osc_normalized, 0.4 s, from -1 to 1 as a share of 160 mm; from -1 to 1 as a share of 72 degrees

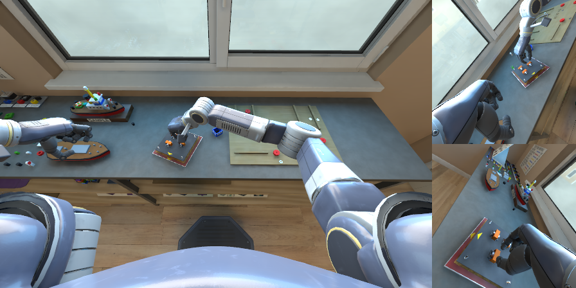R 483 159 78, 1 2 -100, 39 92 2, 6, tips 15 32 124, 16 63 125, 6 44 74, -10 40 66, -21 40 60. L 344 420 232, 0 -1 -100, -88 48 0, 21, tips 17 -22 107, 17 -72 108, 6 -43 74, -10 -40 66, -21 -39 60. Base. Head 0 57. Camera 103 2 632, 54 0 -84, 0 -100 0

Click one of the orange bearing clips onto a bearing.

[0.000, 0.000, 0.000, 0.000, 0.000, 0.000, 1.00, -0.005, 0.034, 0.000, 0.001, -0.037, 0.001, 0.000, 0.000, 0.000, 0.000, 0.000, 0.000, 0.000, 0.000, 0.000, 0.000, 0.000, 0.000, 0.000, 0.000, 0.000, 0.57, 0.000, 0.000, 0.000, 0.000, 0.000, 0.000, 0.000, 0.000, 0.000, 0.000, 0.000, 0.000, 0.000, 0.000, 0.000, 0.000, 0.000, 0.000, 0.000, 0.000]
